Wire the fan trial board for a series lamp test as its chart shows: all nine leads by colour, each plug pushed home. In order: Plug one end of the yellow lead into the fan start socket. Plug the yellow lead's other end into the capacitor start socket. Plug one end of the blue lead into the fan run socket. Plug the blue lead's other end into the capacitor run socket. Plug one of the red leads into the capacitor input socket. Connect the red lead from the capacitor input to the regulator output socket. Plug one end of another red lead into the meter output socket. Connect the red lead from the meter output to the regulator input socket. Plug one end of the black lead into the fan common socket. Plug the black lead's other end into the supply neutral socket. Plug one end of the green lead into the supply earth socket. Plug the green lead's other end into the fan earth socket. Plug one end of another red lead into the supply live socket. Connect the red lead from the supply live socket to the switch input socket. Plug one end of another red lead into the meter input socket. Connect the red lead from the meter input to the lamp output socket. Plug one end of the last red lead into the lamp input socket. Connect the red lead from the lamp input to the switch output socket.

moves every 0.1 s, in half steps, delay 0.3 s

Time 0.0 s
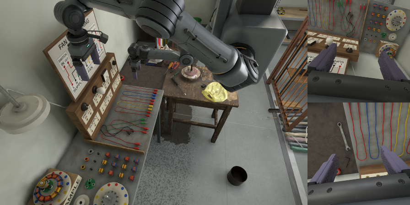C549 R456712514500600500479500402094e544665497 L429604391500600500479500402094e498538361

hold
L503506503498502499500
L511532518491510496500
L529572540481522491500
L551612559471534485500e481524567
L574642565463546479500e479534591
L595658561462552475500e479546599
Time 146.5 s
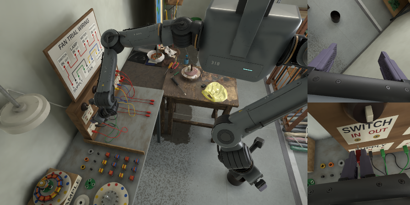C549 R397703401431571516523501597012e441606449 L578661306552585502539478411094e597556328

hold
hold
hold
R494500502
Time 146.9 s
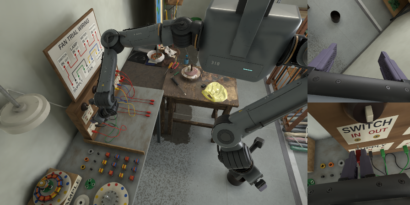C549 R397703401431571516523501597012e441606449 L578661306552585502539478411094e597556328

R487500506
R483498507
R481498506
R480498504
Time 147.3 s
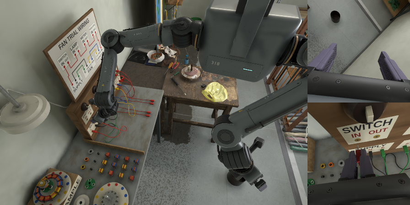C549 R396703401431571516523501597012e441606449 L578661306552585502539478411094e597556328

R478498505
R473498507
R468496506501500502500
R473496507
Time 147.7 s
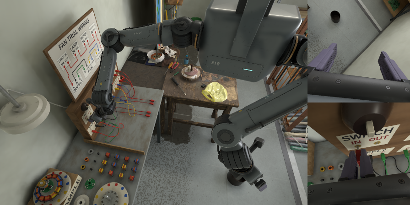C549 R393703402432571516523500597012e441605451 L578661306552585502539478411094e597556328

hold
hold
hold
R490498501
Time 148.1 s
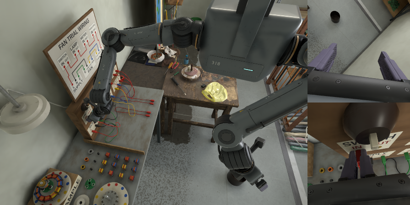C549 R390703403433572516522500597012e442605452 L578661306552585502539478411094e597556328

R497498499499502504515
R499500498501500504509
R500500500
R500500500501500502500
hold
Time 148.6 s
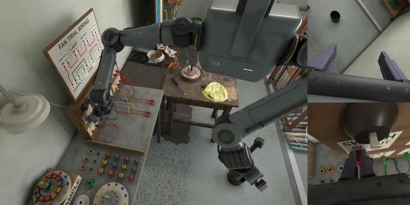C549 R390703403432572516523500597012e441605451 L578661306552585502539478411094e597556328

hold
R504498501500500500503
R518494505
R537490509
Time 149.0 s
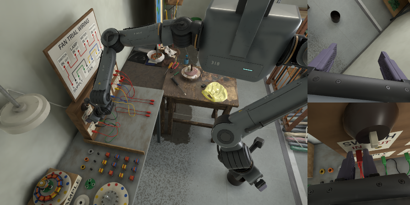C549 R390703403431571516523500597021e441605451 L578661306552585502539478411094e597556328

R555500526495508497500
R563510545489518493500
R564520555482534485500
R562524556477550480500
